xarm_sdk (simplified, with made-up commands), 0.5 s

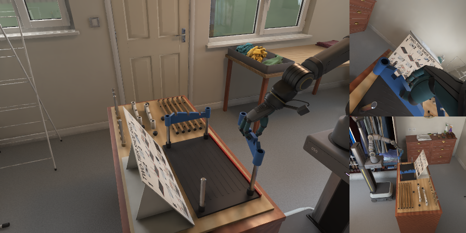R 518 -20 278, 0 0 -100, 97 -23 0, 7, tips 14 31 103, 18 51 103, 3 50 101. Base. Camera 928 455 704, -26 -82 -51, -95 31 -2
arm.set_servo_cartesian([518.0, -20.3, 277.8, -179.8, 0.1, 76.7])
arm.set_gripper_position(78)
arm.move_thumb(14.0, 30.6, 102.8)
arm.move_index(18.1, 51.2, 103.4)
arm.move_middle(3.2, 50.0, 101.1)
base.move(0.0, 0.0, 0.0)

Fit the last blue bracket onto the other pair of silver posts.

arm.set_servo_cartesian([540.9, 10.9, 265.2, -180.2, -0.1, 51.7])
arm.set_gripper_position(0)
arm.move_thumb(14.0, 40.4, 99.1)
arm.move_index(17.7, 45.9, 101.8)
arm.move_middle(3.5, 45.5, 98.8)
base.move(-0.1, 0.0, 0.0)
